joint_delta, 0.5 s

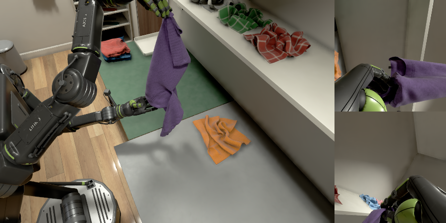R joints 119 -9 -70 44 0 -104 59, 613 -84 1514, 57 -59 -57, 39 -41 82, 0, tips 15 38 125, 25 50 126, 2 49 127, -13 46 122, -27 49 110. L joints 14 -5 -24 95 151 -4 -25, 550 -39 1123, 31 -73 61, -95 -26 17, 50, tips 15 -14 125, 21 -79 125, 4 -79 125, -13 -80 122, -28 -82 109. Torso joints 476. Base. Camera 346 -648 1803, 28 59 -76, 90 -43 0

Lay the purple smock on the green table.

R500500500500500499500500t503527488i494485494m503490495r500501500 L530493480510493547511500t500500500i500501500m500500500r500500500 B500500500
